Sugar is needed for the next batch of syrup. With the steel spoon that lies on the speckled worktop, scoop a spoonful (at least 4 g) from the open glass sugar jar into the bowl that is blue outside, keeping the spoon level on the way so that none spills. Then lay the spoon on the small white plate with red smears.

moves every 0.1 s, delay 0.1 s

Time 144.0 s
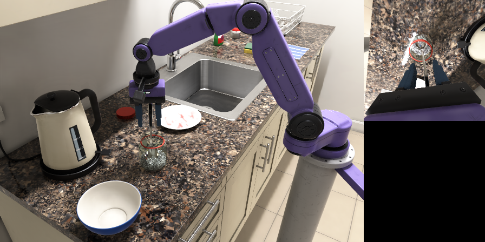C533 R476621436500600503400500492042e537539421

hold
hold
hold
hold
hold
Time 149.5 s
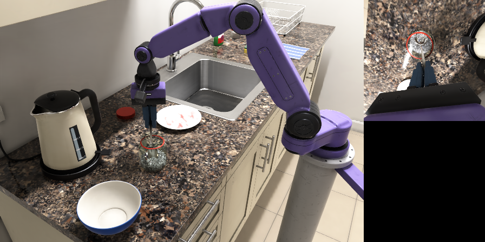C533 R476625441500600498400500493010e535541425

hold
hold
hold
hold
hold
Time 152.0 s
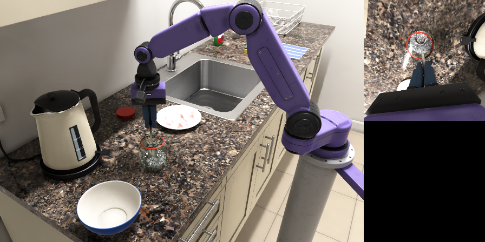C533 R476625441500600498400500493010e535541425

hold
hold
hold
hold
hold
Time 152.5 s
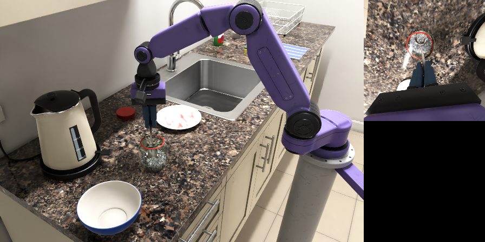C533 R476625441500600498400500493010e535541425

hold
hold
hold
hold
hold
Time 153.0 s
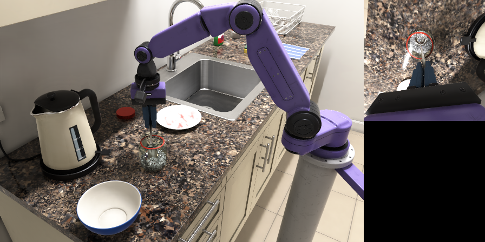C533 R476625441500600498400500493010e535541425

hold
hold
hold
hold
hold
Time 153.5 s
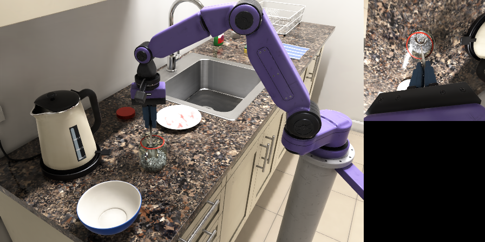C533 R476625441500600498400500493010e535541425

hold
hold
hold
hold
hold
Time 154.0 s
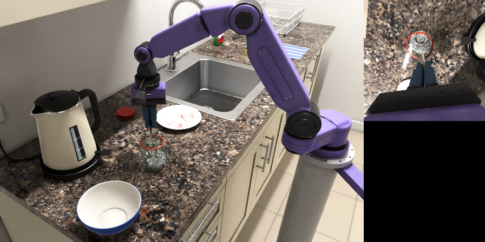C533 R476625441500600498400500493010e535541425

hold
hold
hold
hold
hold
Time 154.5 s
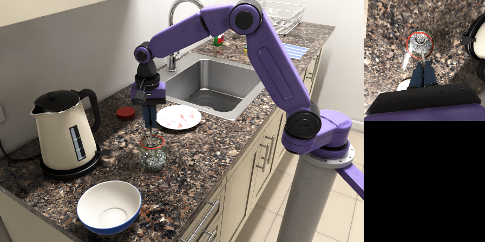C533 R476625441500600498400500493010e535541425

hold
hold
hold
hold
hold
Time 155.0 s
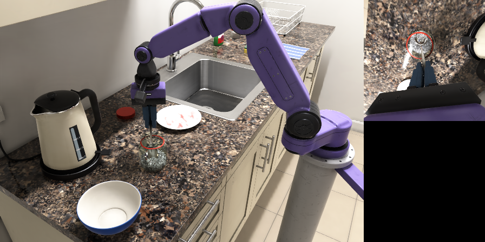C533 R476625441500600498400500493010e535541425

hold
hold
hold
hold
hold
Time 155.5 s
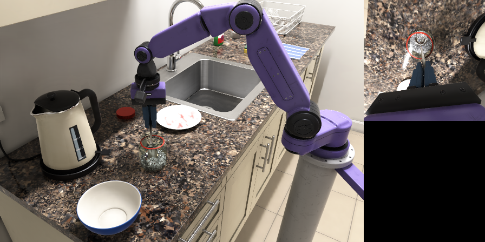C533 R476625441500600498400500493010e535541425

hold
hold
hold
hold
hold
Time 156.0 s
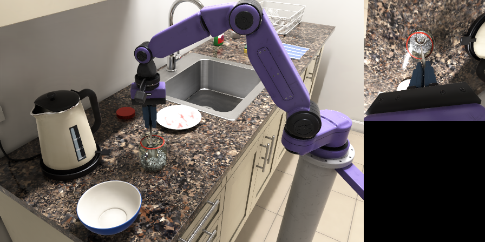C533 R476625441500600498400500493010e535541425

R503496500504505499500
R506492501507510499500
R506491500508512500500
R506491500508511500500
R506491499508511499500
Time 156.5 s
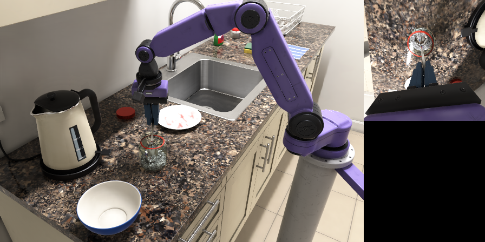C533 R478623441501600507400501505010e537539422

R506492499508511499500
R504493498510509499500
R503493497512507498500
R501494495514504496500
R499496494516501495500
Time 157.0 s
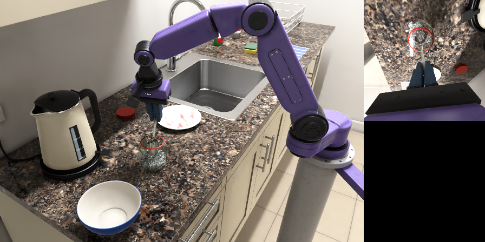C533 R481618440507596527403500524010e539539416

R498497494516500496500
R498498494515500496500
R499503496512500497500
R499508498507499498500
R500510499
